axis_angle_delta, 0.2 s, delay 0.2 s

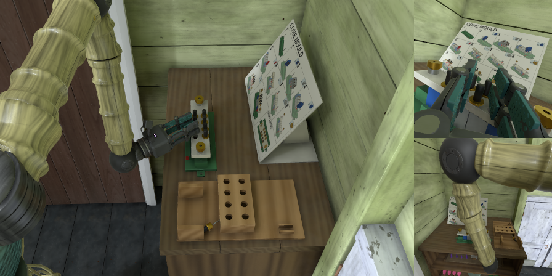R 666 -314 926, 76 -64 12, -64 -76 0, 30. Base. Camera -162 -662 1852, 63 22 -74, 33 -94 0

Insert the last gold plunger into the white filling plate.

position: -2.2 1.4 0.4; rotation: 0.94 0.33 0.00 2.5
base: 0.0 0.0 0.0
